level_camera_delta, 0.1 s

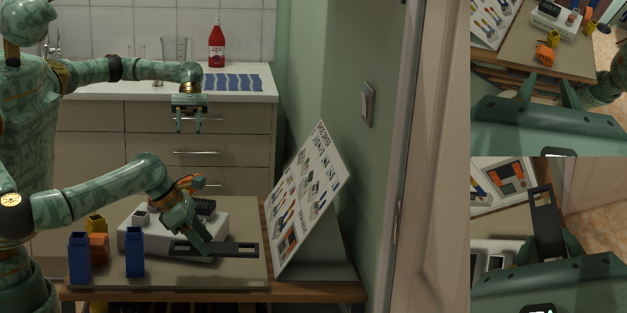R -51 696 1323, 60 80 -2, -2 0 -100, 55. L -128 618 1906, 1 63 -78, -100 0 -1, 48. Base. Camera 794, 1 35 94, 100 -2 0

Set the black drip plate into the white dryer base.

R479471524500506500490 L500500500 B500500500
